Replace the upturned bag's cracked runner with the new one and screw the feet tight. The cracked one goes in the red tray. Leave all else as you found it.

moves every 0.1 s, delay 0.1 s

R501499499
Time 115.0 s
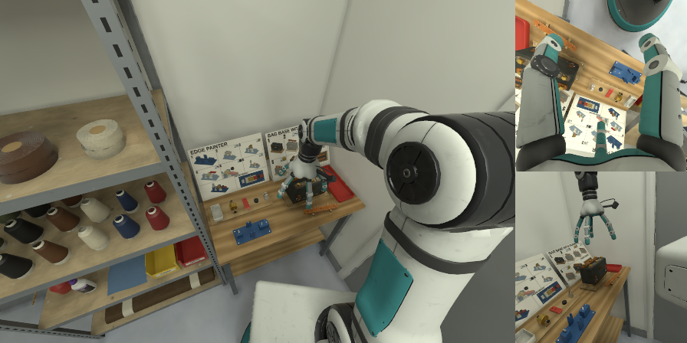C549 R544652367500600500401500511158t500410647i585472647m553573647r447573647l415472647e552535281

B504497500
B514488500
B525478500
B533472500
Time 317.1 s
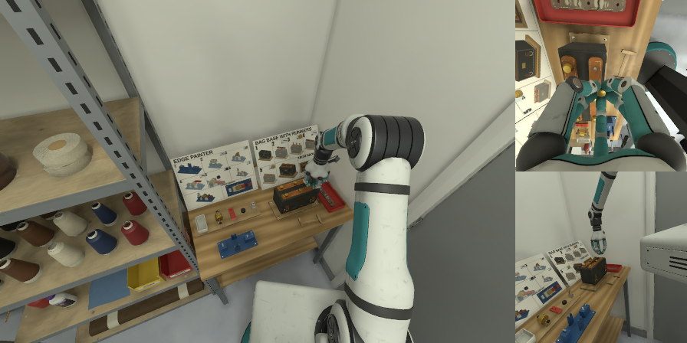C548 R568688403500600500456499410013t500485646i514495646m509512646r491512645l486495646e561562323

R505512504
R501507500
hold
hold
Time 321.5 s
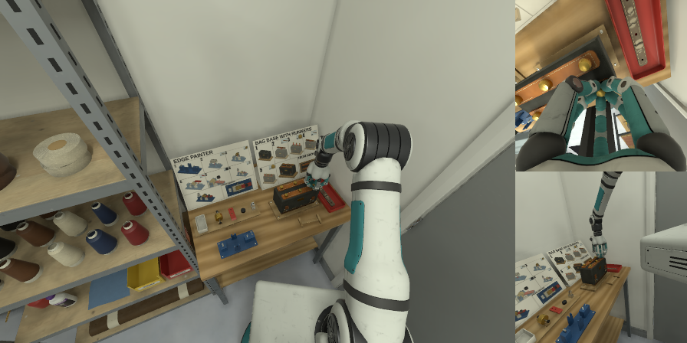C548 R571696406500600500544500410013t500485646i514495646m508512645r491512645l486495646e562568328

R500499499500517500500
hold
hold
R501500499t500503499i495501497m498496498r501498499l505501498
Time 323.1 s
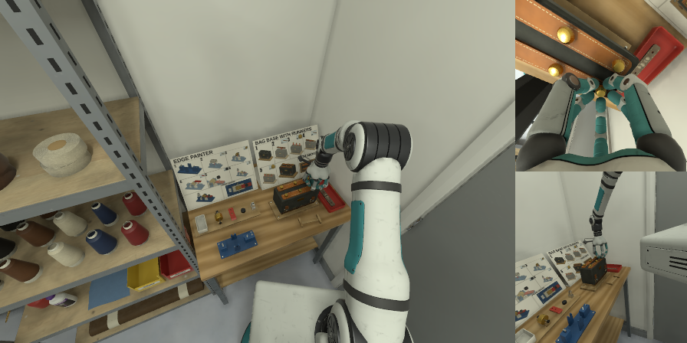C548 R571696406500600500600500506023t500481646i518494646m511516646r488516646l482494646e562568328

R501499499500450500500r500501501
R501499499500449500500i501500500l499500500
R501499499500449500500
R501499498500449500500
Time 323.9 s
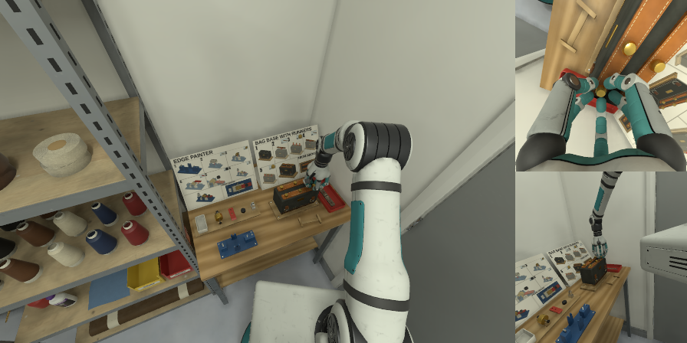C548 R571696406500600500497500600025t500480647i520494646m512517647r488517647l480493646e562568328

R501499499500449500500
R500499499500450500500
R501499499500450500500
R501499499500449500500
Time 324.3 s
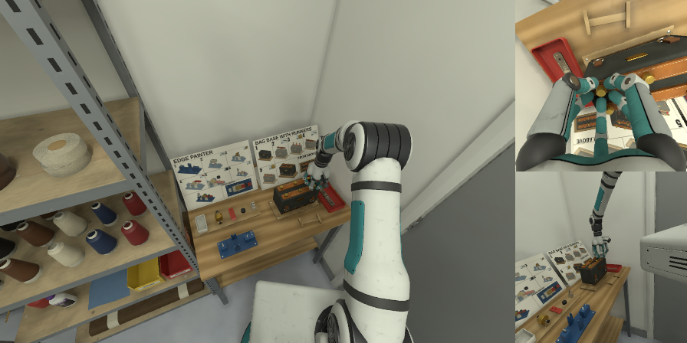C548 R571696406500600500429500570025t500480647i520494646m512517647r488517647l480493646e562568328

R501499499500449500500
R500499499500449500500
R500499498500449500500
R501499498500449500500
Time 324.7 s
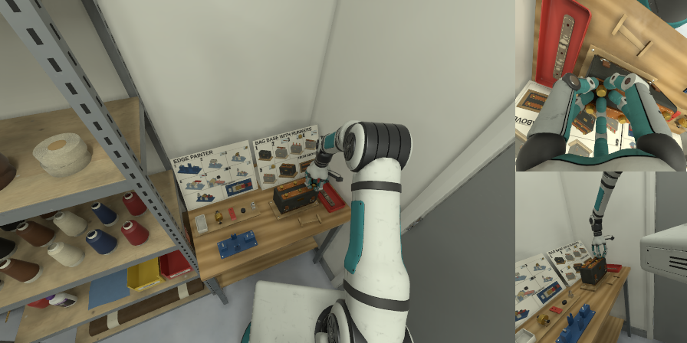C548 R571696406500600500400500500025t500480647i520494646m512517647r488517647l480493646e562568328

R501499499500449500500
R501499499500449500500
R500499499500449500500
R501499499500450500500
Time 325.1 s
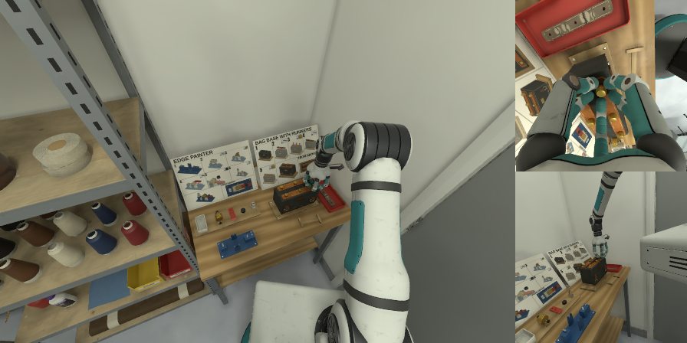C548 R571696406500600500429500430025t500480647i520494646m512517647r488517647l480493646e562568328

R501499499500463500500
R501499499500483500500
hold
hold
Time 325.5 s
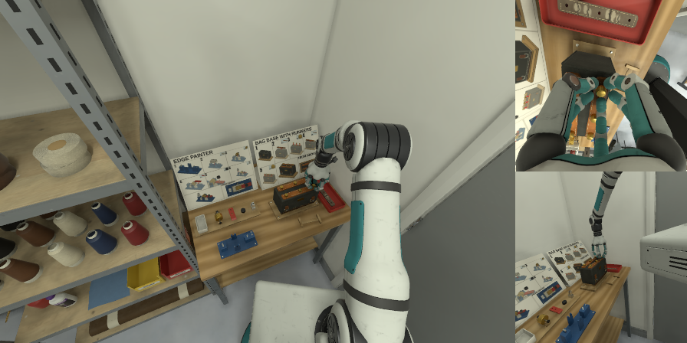C548 R571696406500600500465500406025t500480647i520494646m512517647r488517647l480493646e562568328

Rt500503500i499500501m498498500r501498500l501501501
R500499499501501501500t500506500i496501501m497496500r503496500l504501501
R500499499501502501500m497495500r503495500l505502500
R501499498500505500500t500504500i494502500m497496500r503496500l506502500
R501499498500522500500t500504498i494502497m497495497r503496497l506502497
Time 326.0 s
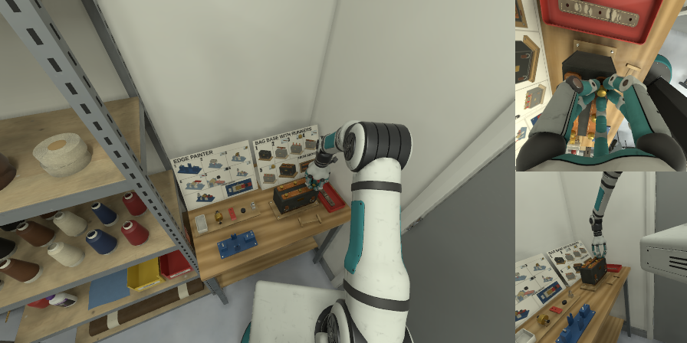C548 R571696406500600500464500407017t500484647i517494647m510514647r490514647l483494647e562568328

R501499499500542500500t500506496i492503495m495493495r505494495l507502495
R501499499500550500500t500505497i495502496m496495496r503495496l505501496
R501499499500551500500t500505497i495502497m495495496r503495497l505501497
R500498499500552500500i495502497
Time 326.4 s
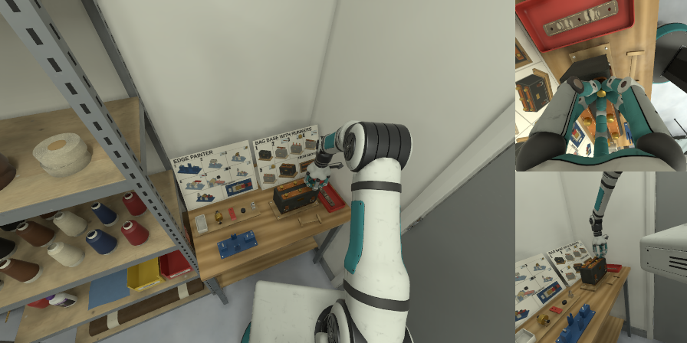C548 R571696406500600500422500437014t500486646i514495646m510512646r491512646l486496646e562568328

R500498499500552500500r503494497
R500498499500552500500
R501498499500552500500
R501498499500552500500
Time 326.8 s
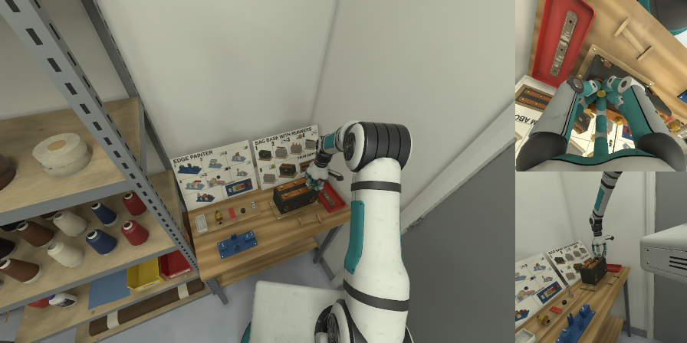C548 R571696406500600500401500511014t500485646i514495646m509512646r491512646l486495646e562568328

R500498499500552500500
R500498499500552500500
R501498499500552500500
R501498499501552500500
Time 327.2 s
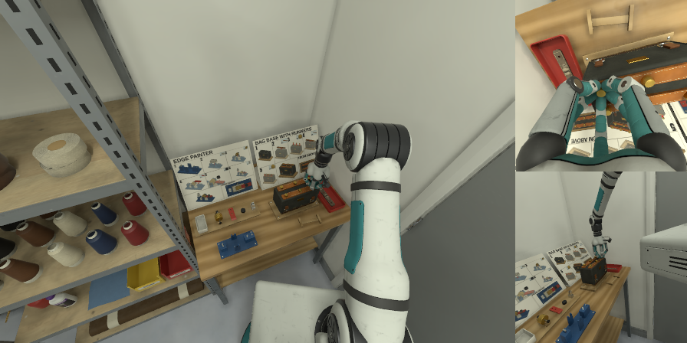C548 R571696406500600500438501578014t500485646i514495646m509512646r491512646l486495646e562568328

R500498499501552500500
R500498499500552501500
R501498499500552501500
R501498499500551500500
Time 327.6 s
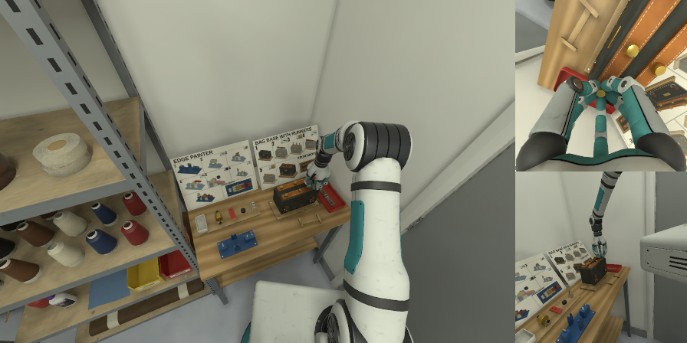C548 R571696406500600500511500599014t500485646i514495646m509512646r491512646l486495646e562568328

R500498499500551500500
R500498499500552500500
R501498499500552500500
R501498499500552500500
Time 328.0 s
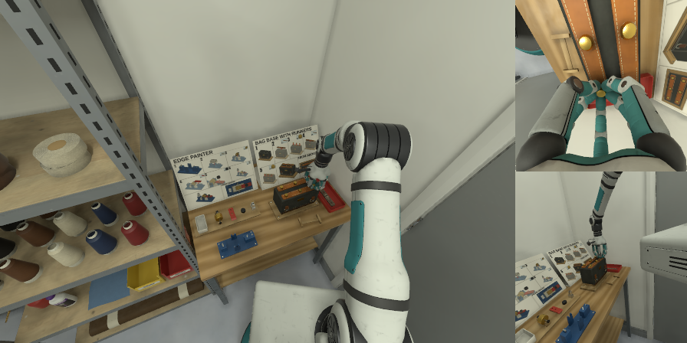C548 R571696406500600500578500562014t500485646i514495646m509512646r491512646l486495646e562568328

R501498499501552500500
R501498499501552500500
R500498499500552500500
R501498499500552500500
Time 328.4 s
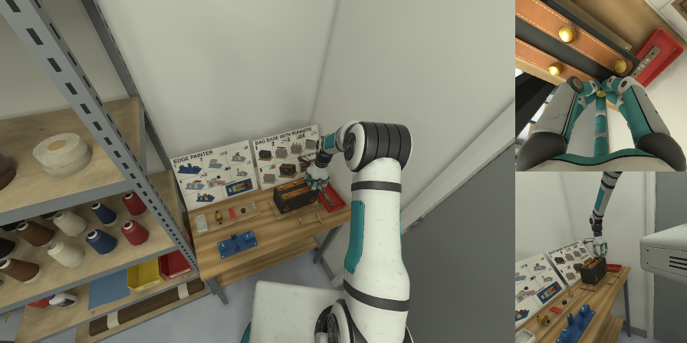C548 R571696406500600500599500489014t500485646i514495646m509512646r491512646l486495646e562568328

R501498499500552500500
R501498499500552500500
R501498499500552500500
R501498499500551500500t500506497i496502498r505495497l506500498
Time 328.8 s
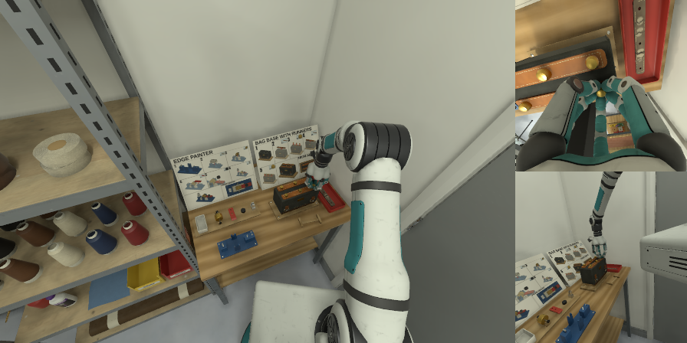C548 R571696406500600500562500422014t500485646i514495646m509512646r491512646l486495646e562568328

R500498499500538500500
R500498499500517500500
hold
R501498499
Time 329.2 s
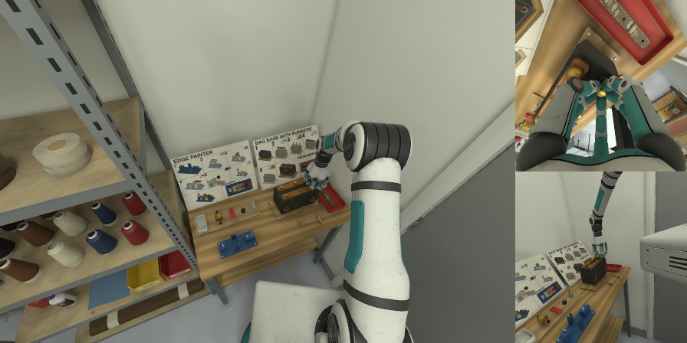C548 R571696406500600500513500401014t500486646i515495646m509512646r491512646l486495646e562568328

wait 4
R501497499r504494496l505501497
hold
hold
Rt500504498i497501498m496497498r503496497l503501498
R501498499501499500500t500501499i499500499m499499499r501499499l501500499
R501498499501493500500t500499500i501500500m501500500r500501500l499500500
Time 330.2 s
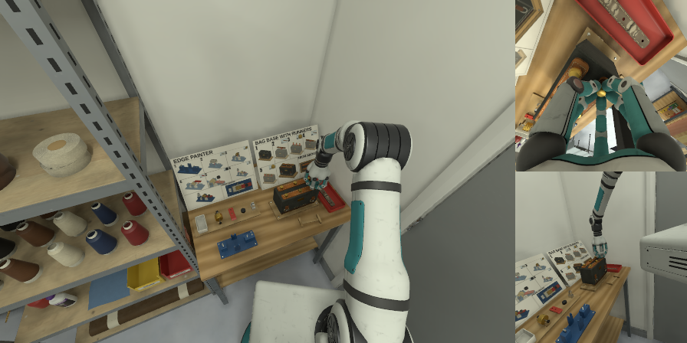C548 R571696406500600500513500401014t500485646i515495646m509512646r491512646l486495646e562568328

R501498498500484500500m501500500
R501498498500470500500t500499500i501500500m501501500r500501500l499500500
R500499499500457500500t500499500i502499500r499501500
R500500499500450500500t500496500i504499500m502503500r498503500l497499500
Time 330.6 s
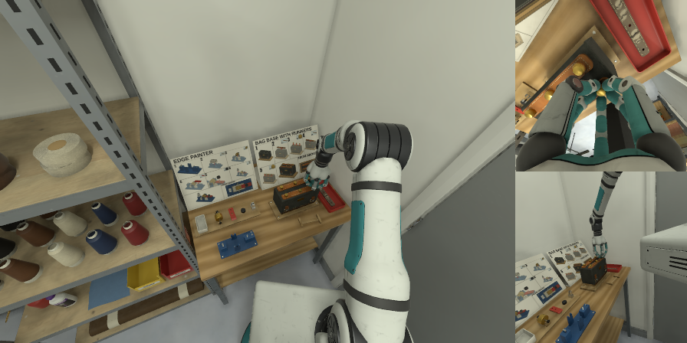C548 R571696406500600500538500408016t500484646i516495646m510513647r491514646l485495646e562568328

R501500498500449500500i503499500
R501499498500449500500t500497500r498502500l497499500
R501499499500449500500l498499500
R501499499500450500500t500499500i501500500m500501500
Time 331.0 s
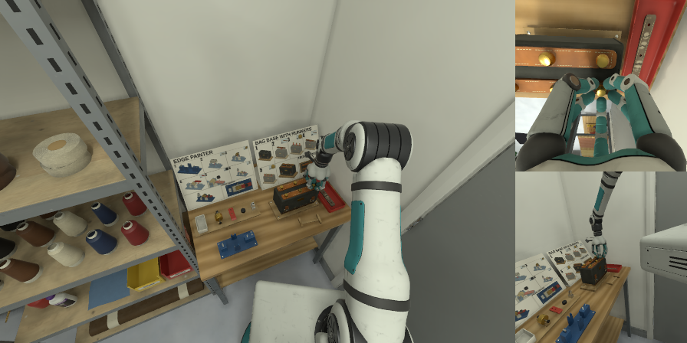C548 R571696406500600500591500459023t500480646i519494646m512516646r489516646l482494646e562568328

R501499499500450500500
R500499499500449500500
R500499499500449500500
R501499499500449500500
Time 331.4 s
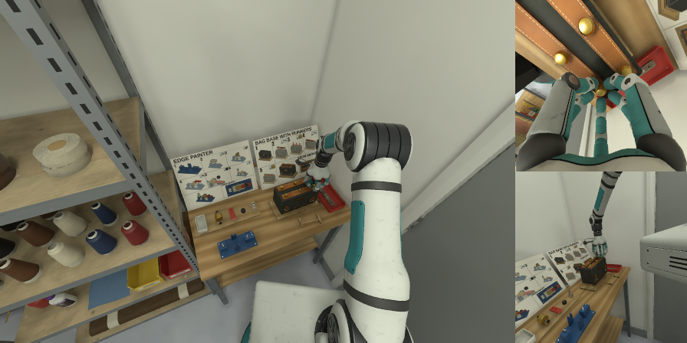C548 R571696406500600500594500534025t500480646i519494646m512516646r488516646l481493646e562568328

R501499499500449500500l499500500
R501499499500450500500
R500499498500450500500
R501499498500449500500
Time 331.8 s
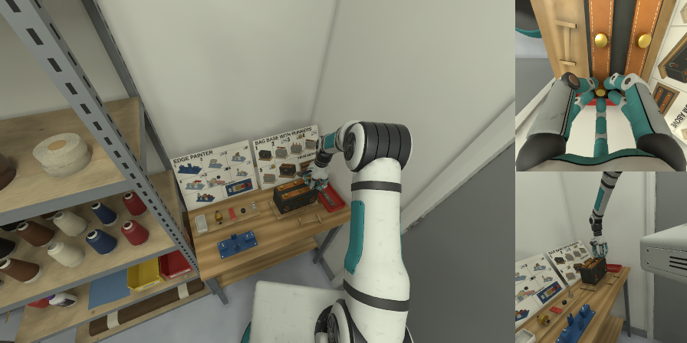C548 R571696406500600500544500590025t500479646i519494646m512516647r488516646l481493646e562568328

R501499499500449500500
R501499499500449500500
R500499499500449500500
R500499499500450500500
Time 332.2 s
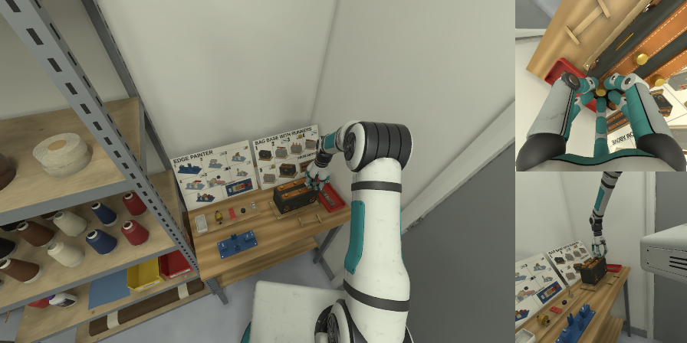C548 R571696406500600500468500595025t500479646i519494646m512516647r488516646l480493646e562568328

R501499499500450500500
R501499499500449500500
R501499499500449500500
R501499499500449500500
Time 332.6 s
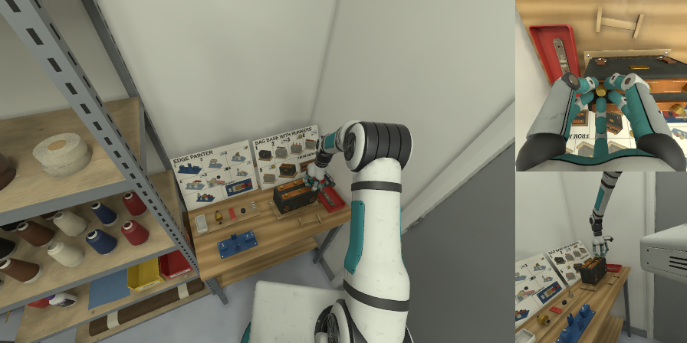C548 R571696406500600500411500546025t500479646i519494646m512516647r488516646l480493646e562568328

R501499499500450500500
R500499498500450500500
R500499498500449500500
R501499499501449500500
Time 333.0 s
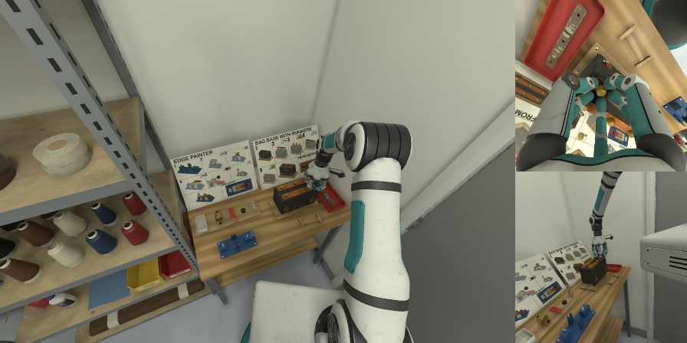C548 R571696406500600500404500472025t500479646i519494646m512516647r488516646l480493646e562568328

R501499499501449500500
R501499499500450500500
R500499499500463500500
R500499499500483500500
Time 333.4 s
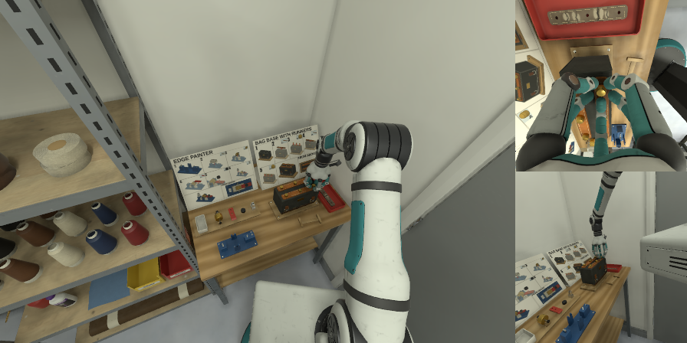C548 R571696406500600500451500413025t500479646i519494646m512516647r488516646l480493646e562568328

hold
hold
hold
hold
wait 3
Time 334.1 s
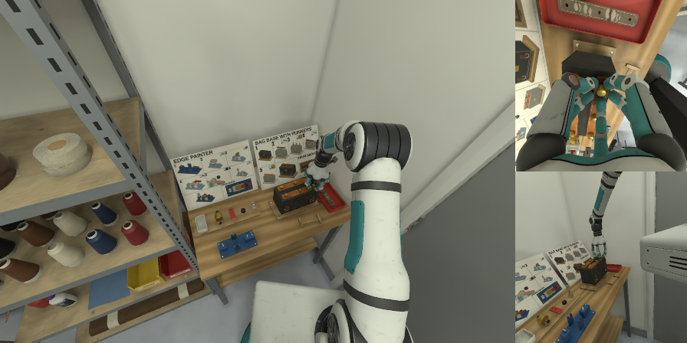C548 R571696406500600500464500407025t500479646i519494646m512516647r488516646l480493646e562568328

R501500499t500502500i499500500m499498500r501498500l501501500
R501500499500501500500t500505500i496501500m497496500r503496500l504501500
hold
R501499498500505500500t500505500i496501500m497496500r503496500l504501500
R501499498500523500500i496501500l504502500
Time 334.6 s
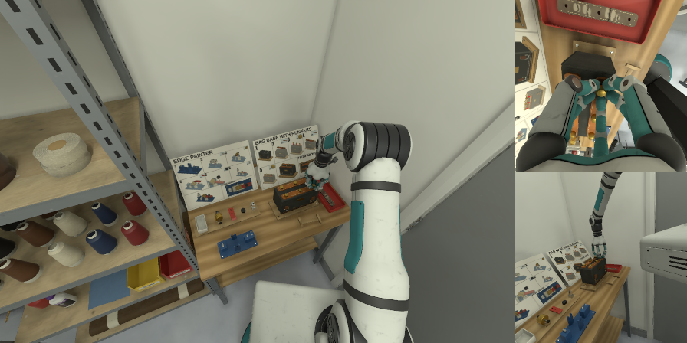C548 R571696406500600500462500407017t500484647i516495646m510513647r490513647l483494646e562568328

R501499499500541500500t500502499i497501499m498497498r502497498l503501499
R501499499500550500500t500505496i494502496m495494495r504493495l506502496
R501499499500552500500
R501499499501552500500i496502497
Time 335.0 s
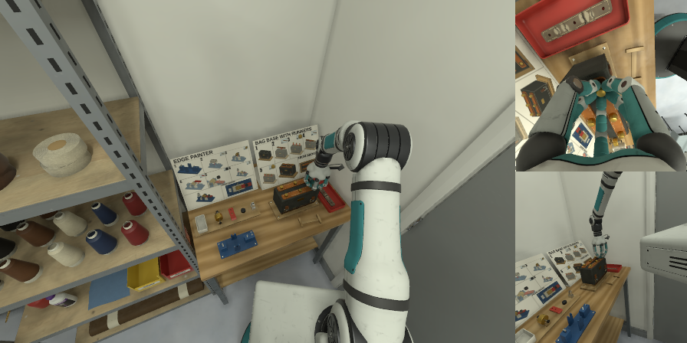C548 R571696406500600500416500446014t500485646i514495646m509512646r492512646l485495646e562568328

R501499499501552500500t500504498m496496497r503494497l504501498
R501498499500552500500
R501498499500552500500l504500498
R501499499500551500500
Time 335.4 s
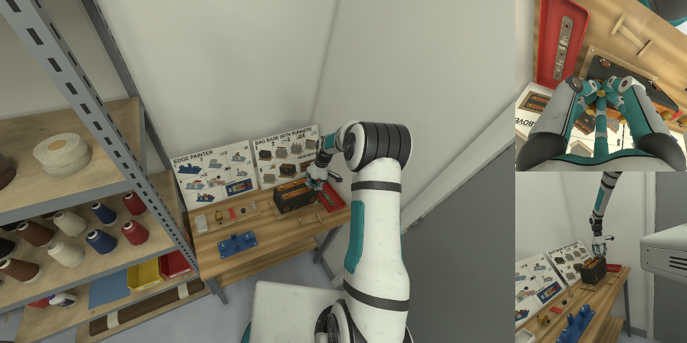C548 R571696406500600500402500522014t500485646i514495645m509512646r492512646l485495645e562568328

R501499499500551500500
R501498499500552500500
R501498499500552500500
R501499499500552501500
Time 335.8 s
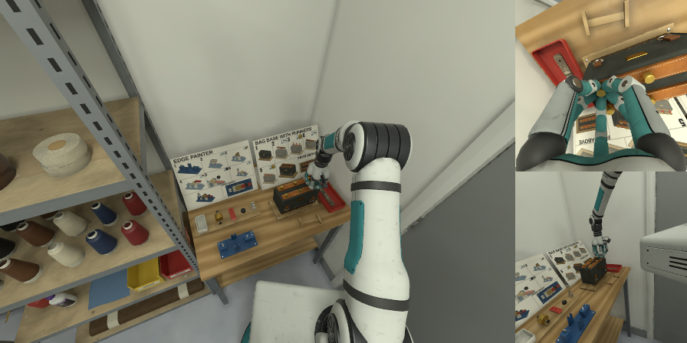C548 R571696406500600500446500584014t500485646i514495645m509512646r492512646l486495645e562568328

R501499499500552501500
R501498498500552500500
R501498498500552500500
R501499499500552500500
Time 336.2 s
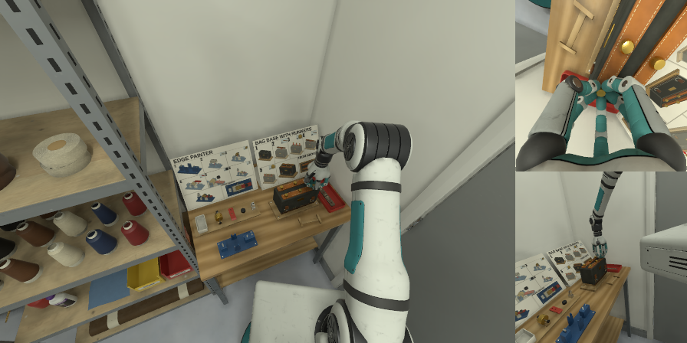C548 R571696406500600500521500598014t500485646i514495645m509512646r492512646l486495645e562568328

R501499499500552500500
R500498499500551500500
R500498499500551500500
R501499499500552500500
